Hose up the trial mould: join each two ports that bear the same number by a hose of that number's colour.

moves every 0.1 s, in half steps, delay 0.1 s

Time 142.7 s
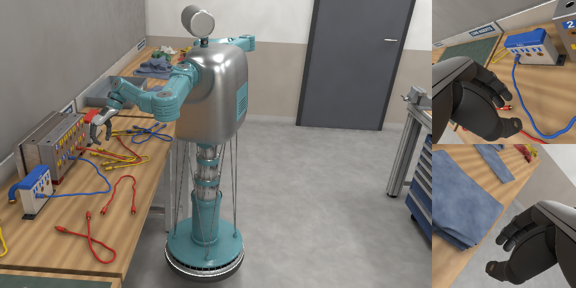C527 R469668817500600500496500600027t515526624i521568626m504568625e542612801 L393668576499600500561500579028t515475624i521432625m504432625e462617546

B502556542
B502560546
B502564549
B502567551
B503569552
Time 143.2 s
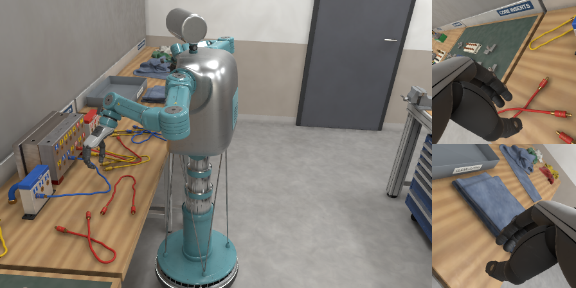C527 R434668778500600500478500598027t515526624i521568626m504568625e510612775 L402668527499600500546500589028t515475624i521432625m504432625e476617510

B503570553
B502570554
L502500501 B501570553
B502569552
B502566550
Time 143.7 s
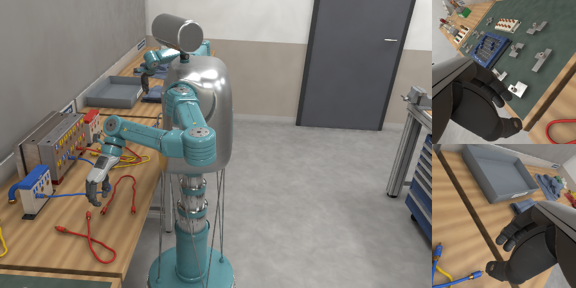C527 R404667726500600500459500591027t515526624i521568626m504568625e478612739 L423668475499600500527500596028t515475624i521432625m504432625e499617473

B502563548
B502559545
B502554541
B502548537
B502541532
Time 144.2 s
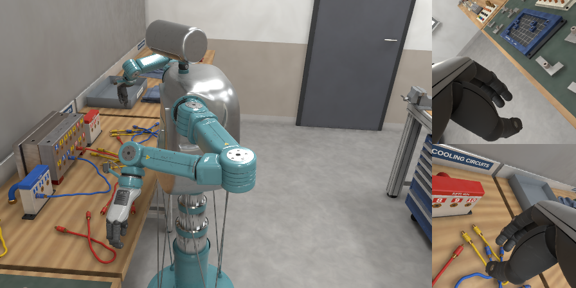C527 R388667680500600500445500583027t515526624i521568626m504568625e459612706 L448668435499600500511500599028t515475624i521432625m504432625e523617446

B502535527
B502528521
B502521515
B501513509
B500505504
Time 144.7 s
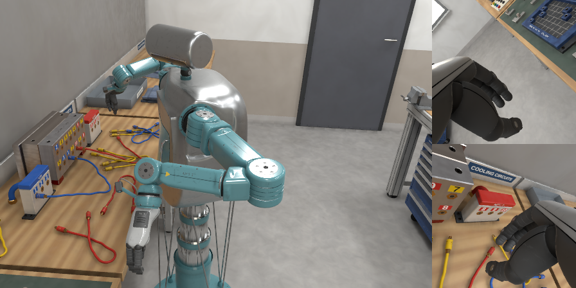C527 R383667659500600500439500579027t515526624i521568626m504568625e452612690 L461668419499600500504500600028t515475624i521432625m504432625e535617435

hold
hold
hold
hold
hold
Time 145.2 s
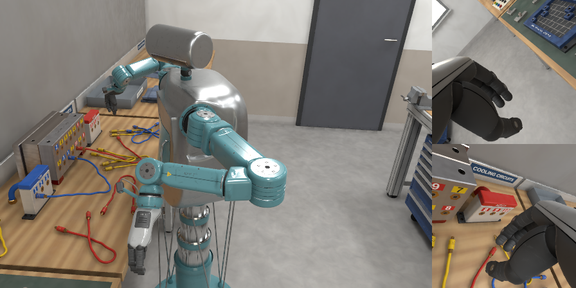C527 R383667659500600500438500579027t515526624i521568626m504568625e452612690 L461668419499600500504500600028t515475624i521432625m504432625e536617435

hold
hold
R499514510500514500500
R498528523499532502500
R497540533497546501500
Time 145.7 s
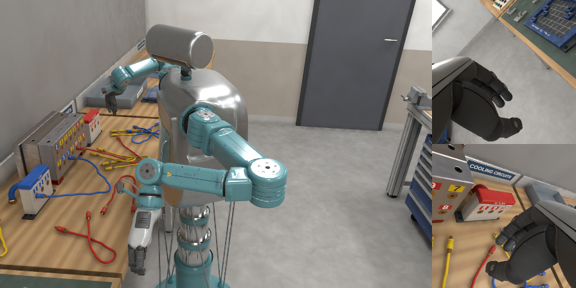C527 R383670661499600500447500585027t515526624i521568626m504568625e450612689 L461668419499600500504500600028t515475624i521432625m504432625e536617435

R497548539497554501500
R498550542499560502500
R497548544499560502500
R497546544499560502500
R497544544499560502500
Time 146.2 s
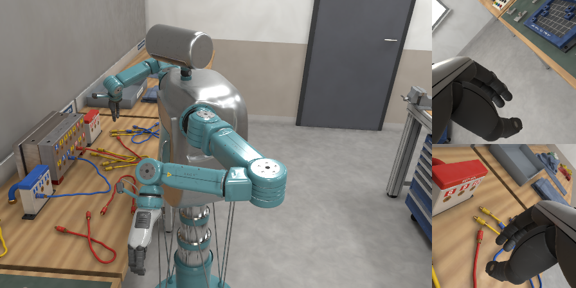C527 R382683672497600498497502600027t515526624i521568626m504568625e441614688 L461668419499600500504500600028t515475624i521432625m504432625e536617435

R498542542499560502500
R498540542501560503500
R498540542501560503500
R497540544501560504500
R496542541501558504500
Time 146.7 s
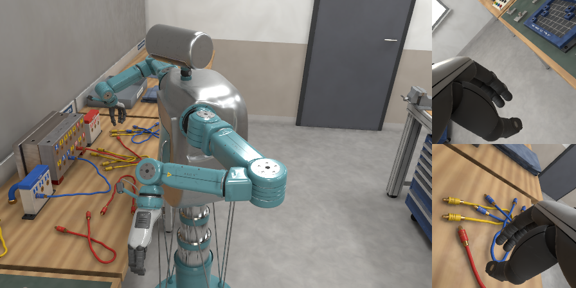C527 R381694684494600501550502586027t515526624i521568626m504568625e432616685 L461668419499600500504500600028t515475624i521432625m504432625e536617435

R497546537501554503500
R499550534501548503500
R498554531501544503500
R497554527501536503500
R499550521502528501500
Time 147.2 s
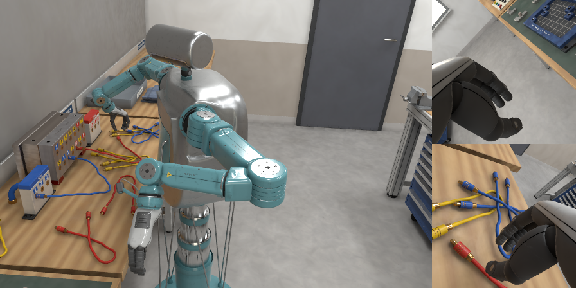C527 R381707692493600504582503557027t515526624i521568626m504568625e423621681 L461668419499600500504500600028t515475624i521432625m504432625e536617435

R500530511500516500500
R499510504
R500500500
hold
R499502502
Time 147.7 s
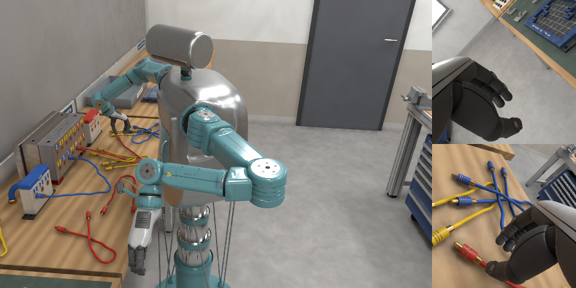C527 R381711694494600504586503551027t515526624i521568626m504568625e421623679 L461668419499600500503500600028t515475624i521432625m504432625e536617435

R495518509502500501500
R491536514503500503500e477512486
R489542513505500504500
R490536509
R495534507
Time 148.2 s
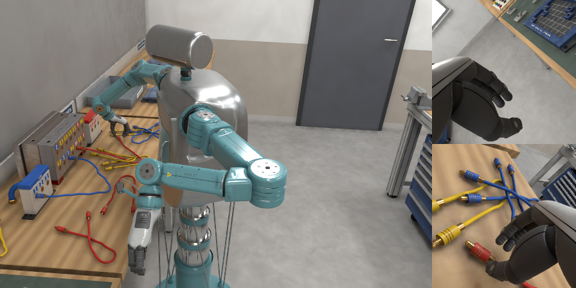C527 R379719697492599507586503551027t515526624i521568626m504568625e416626676 L461668419499600500504500600028t515475624i521432625m504432625e536617435

R496530505
R499518504
R499506502
hold
Rt500502500i500497500m500498500
Rt500504500i500494500m500495500
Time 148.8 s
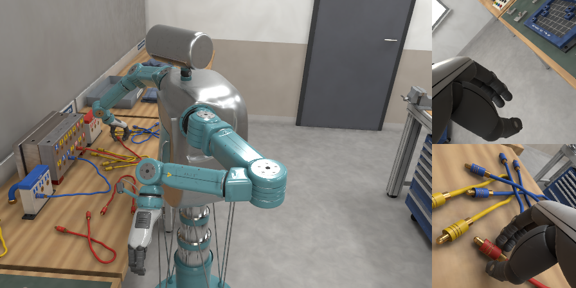C527 R378723697492599507586503551026t515526624i521568626m504568625e414628674 L461668419499600500503500600028t515475624i521432625m504432625e536617435

R500502500t500504500
Rt500504500i500494500m500495500
Rt500504500i500494500m500496500
Rt500504500i500494500m500496500
Rt500499500i500499499m500496500
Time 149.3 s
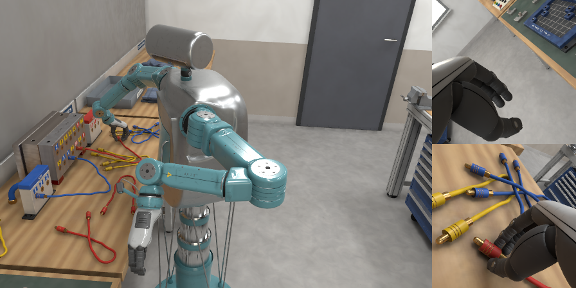C527 R378723697492599507586503551015t515531625i521560626m504560625e414628674 L461668419499600500504500600028t515475624i521432625m504432625e536617435

Rm500496500
Ri500500499m500496500
Rm500496500
Rt500502499m500501500
Rt501517495i500491497m500497498
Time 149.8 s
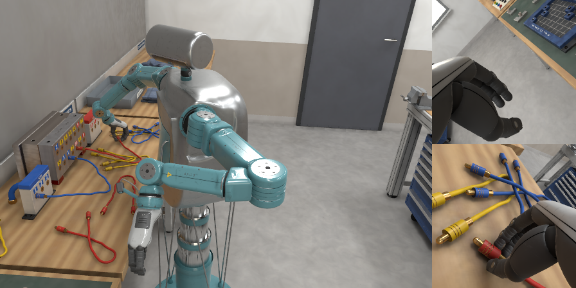C527 R378723697492599507586503551014t516529625i521560625m504556625e414628674 L461668419499600500504500600028t515475624i521432625m504432625e536617435

Rt503532488i499482493m500492496
Rt504539481i498476488m500487493
Rt505538481i498476488
R500502500i498475488
Rt505538481m502486494
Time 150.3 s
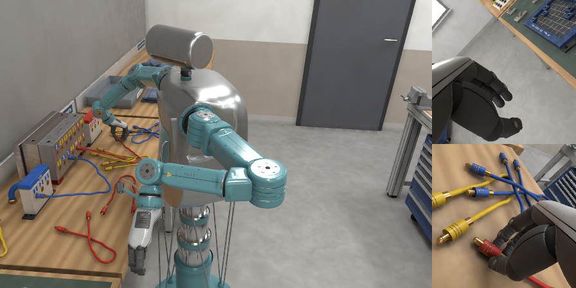C527 R378723697492599507586503551010t515533624i522559625m503557625e414628674 L461668419499600500504500600028t515475624i521432625m504432625e536617435

R501504498
R500506500
Rt505539480i500474488m501486493
R498506499
hold
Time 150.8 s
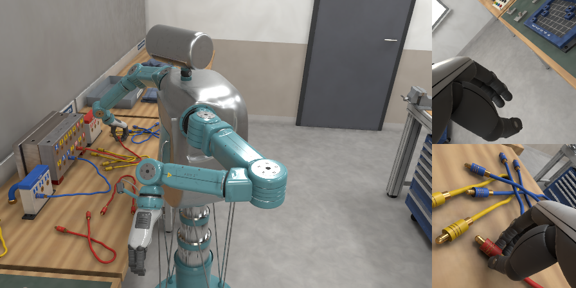C527 R378723697492599507586503551009t516533624i520559625m502555624e414629674 L461668419499600500504500600028t515475624i521432625m504432625e536617435

hold
R498482499
R498458499500500500500
R500440500
R500432500
